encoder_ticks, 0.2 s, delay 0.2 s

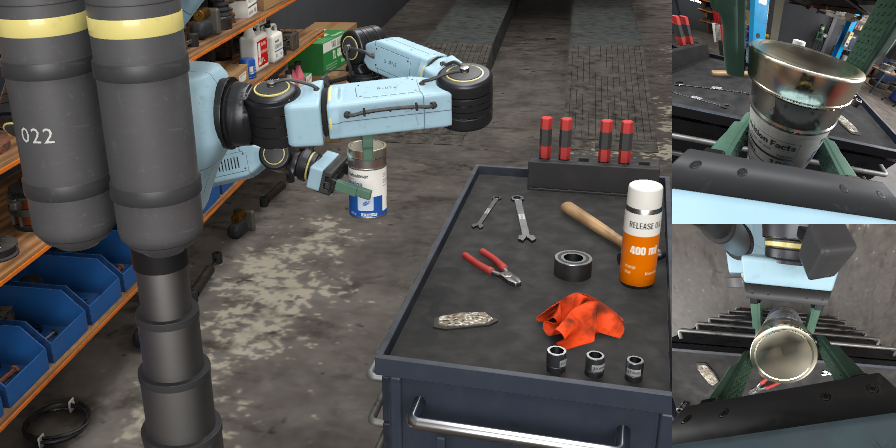R joints 102 80 -89 133 -80 98 -52, 300 -333 1134, -1 0 -100, 97 26 -1, 84. L joints 44 -11 -75 82 66 -30 155, 298 -341 1053, -6 -96 -26, -100 6 1, 77. Torso joints 383. Camera -1416 -724 1709, 89 24 -39, 24 -97 -4
3205,2961,1032,3560,1138,3161,1461,84,2554,1921,1199,2976,2803,1705,3807,77,383

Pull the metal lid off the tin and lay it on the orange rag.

3234,2949,1066,3545,1184,3203,1468,74,2554,1921,1199,2978,2802,1706,3805,67,383
